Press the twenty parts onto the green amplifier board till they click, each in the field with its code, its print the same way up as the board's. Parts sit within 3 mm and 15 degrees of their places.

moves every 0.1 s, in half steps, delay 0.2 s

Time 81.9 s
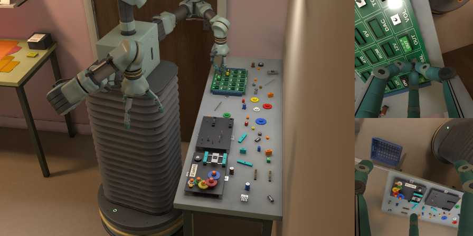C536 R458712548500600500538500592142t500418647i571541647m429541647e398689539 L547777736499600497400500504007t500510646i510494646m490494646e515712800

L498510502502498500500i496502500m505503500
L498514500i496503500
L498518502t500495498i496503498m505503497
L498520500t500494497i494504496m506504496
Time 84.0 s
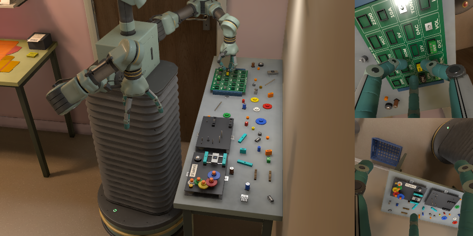C536 R458712548500600500538500592142t500418647i571541647m429541647e398689539 L562771723499600500400499493028t500522646i519489647m481489646e531706786

L592506411498484500500
L589508413498486500500
L585508417500486498500
L575510426500488498500
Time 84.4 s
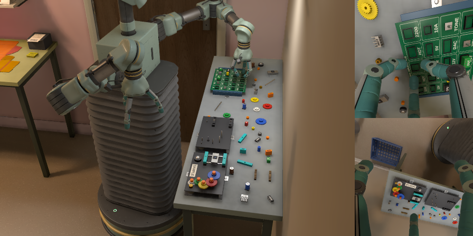C536 R458712548500600500538500592142t500418647i571541647m429541647e398689539 L575772710499600500401499484029t500522646i520489647m480489647e541705774

L564516440500488498500
L540526462
L521532481498494498500
L504526496
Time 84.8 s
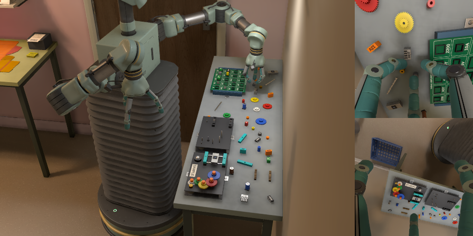C536 R458712548500600500538500592142t500418647i571541647m429541647e398689539 L588774698499600500403499477029t500522646i520489647m480489647e549706758

hold
L498504502
L498500502500500500500
hold
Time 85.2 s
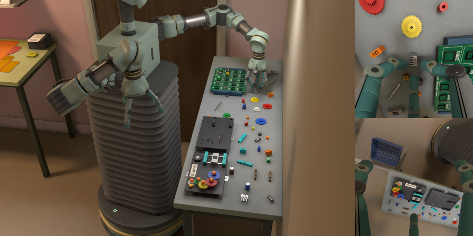C536 R458712548500600500538500592142t500418647i571541647m429541647e398689539 L589779696500600500403500476029t500522646i520489647m480489647e550709754

hold
L500512502
L500524502502498500500
L500536502
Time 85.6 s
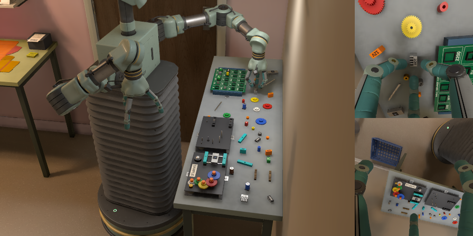C536 R458712548500600500538500592142t500418647i571541647m429541647e398689539 L589779696500600500403500476029t500522646i520489647m480489646e550709754

L500538502
L500532502
L500522502
L498512502
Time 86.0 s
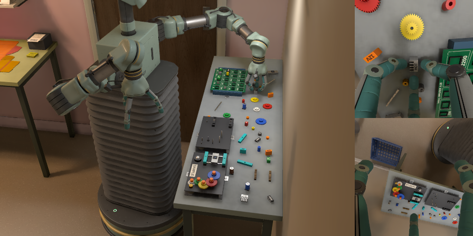C536 R458712548500600500538500592142t500418647i571541647m429541647e398689539 L590785696500600501403500475029t500522646i520489647m480489647e551712753

hold
hold
Lt500496500i496502500m503502500
Lt500495500i495502500m504502500
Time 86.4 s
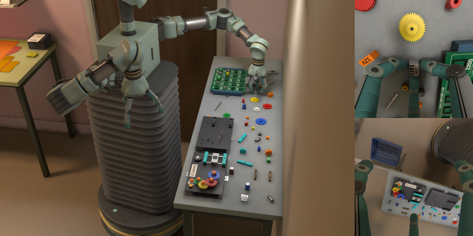C536 R458712548500600500538500592142t500418647i571541647m429541647e398689539 L590787696500600501403500475029t500522646i520489647m480489646e551713753

Li495502500m504502500
Lt500495500i495503500m504502500
Lt500495500i495503500m504502500
Lt500501500i499501500m504503500
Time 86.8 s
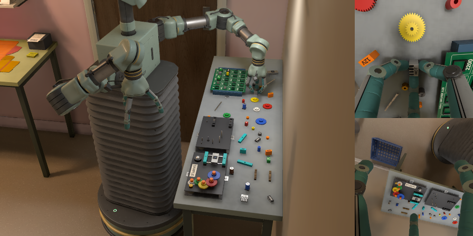C536 R458712548500600500538500592142t500418647i571541647m429541647e398689539 L590787696500600501403500475020t500518647i515491647m484491647e551713753

Lt500498499i496503498m503502499
Lt500494497i492505495m506504496
Li493504496m505502497
L498490502t500495498i495503497m503501498
L498480502i496504498
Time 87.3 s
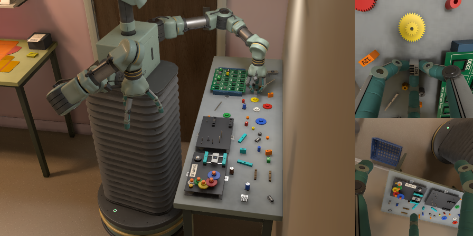C536 R458712548500600500538500592142t500418647i571541647m429541647e398689539 L590787696500600501403500475016t500517647i514492647m486493647e551713753

L498466502
L500460502
L500468502
hold
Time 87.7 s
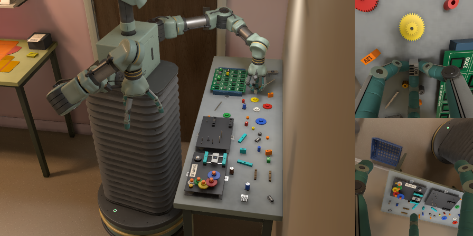C536 R458712548500600500538500592142t500418647i571541647m429541647e398689539 L590784696500600501403500475016t500516647i514491647m487492646e551711754

Li495505497
L498498502
Li495506497
Lm503502499
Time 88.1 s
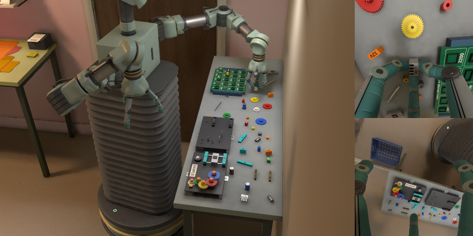C536 R458712548500600500538500592142t500418647i571541647m429541647e398689539 L590781696500600501403500475016t500516647i514492647m487492646e551710754

Lt500495498
hold
L498498504i494505497
Lm503502498
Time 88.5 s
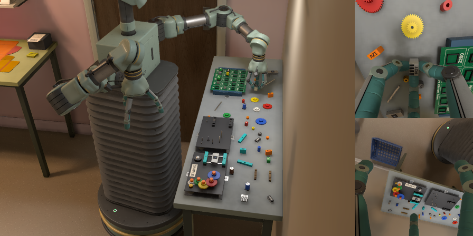C536 R458712548500600500538500592142t500418647i571541647m429541647e398689539 L590781696500600501403500475016t500516647i514492647m487492646e551710754

Li494506497
hold
hold
L493484516498500500500t500494497i494506496
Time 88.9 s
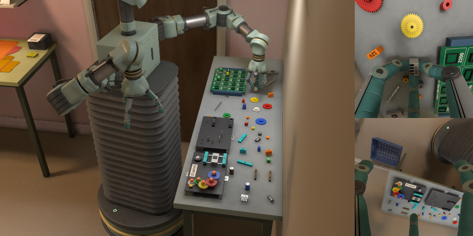C536 R458712548500600500538500592142t500418647i571541647m429541647e398689539 L590781696500600501403500475015t500516647i514492647m487493646e551710754

L488472531498498500500
L478464563496496500500i493506496m503502499
L471468586496496500500
L461476610496494502500
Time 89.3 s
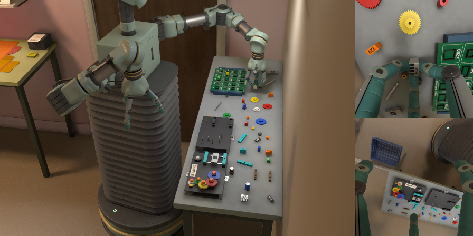C536 R458712548500600500538500592142t500418647i571541647m429541647e398689539 L588778700500600500403500474015t500516646i514492647m487493646e549708758

L459480618496494502500
L459484618
L463490608496496502500
L469502588
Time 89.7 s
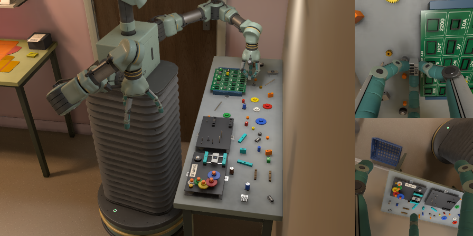C536 R458712548500600500538500592142t500418647i571541647m429541647e398689539 L583775716499600497404499471015t500516646i513492647m487493646e542707771

L476516567498496502500
L486528539
L493532520
L498524506
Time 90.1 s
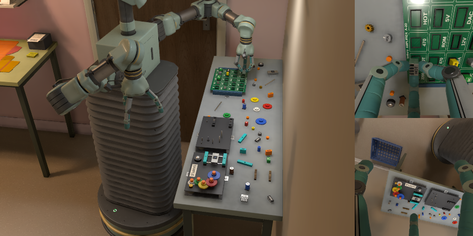C536 R458712548500600500538500592142t500418647i571541647m429541647e398689539 L578776730499600496405498470015t500516646i513492647m487493646e533708784

L498512502
hold
hold
hold
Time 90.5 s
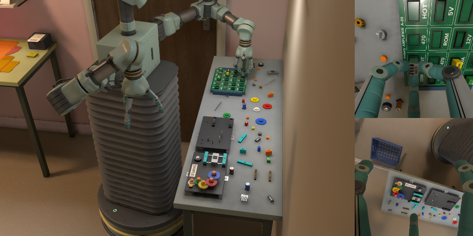C536 R458712548500600500538500592142t500418647i571541647m429541647e398689539 L578780731498600496405497469015t500516646i513492647m487493646e532710786

L498502500500500498500
L496504500i494507496m502502499
L496506500
L496506500
L498504500
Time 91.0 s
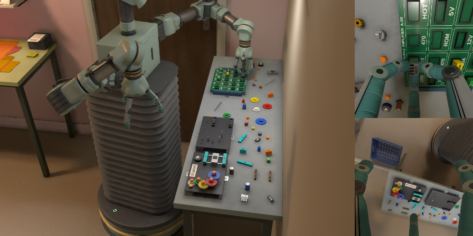C536 R458712548500600500538500592142t500418647i571541647m429541647e398689539 L578781731499600496405498469015t500516646i514492647m487493646e532711786

L498504500
hold
hold
hold
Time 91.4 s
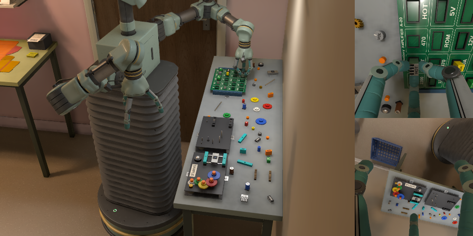C536 R458712548500600500538500592142t500418647i571541647m429541647e398689539 L578782731499600496405498469015t500516646i514492647m487493646e532711786

hold
L498498502
Lt500495498i495505497m502501499
Lt500498499i498502499m501500500
Lt500501500i501500500m499500500
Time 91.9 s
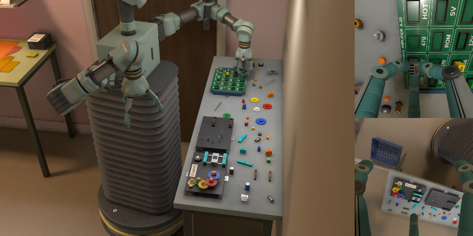C536 R458712548500600500538500592142t500418647i571541647m429541647e398689539 L578782731499600496405498469015t500516646i514492647m487493646e532711786

Lt500502500i502499500m498499500
Lt500503500i503499500m497498500
Lt500503500
Lt500502500m498499500
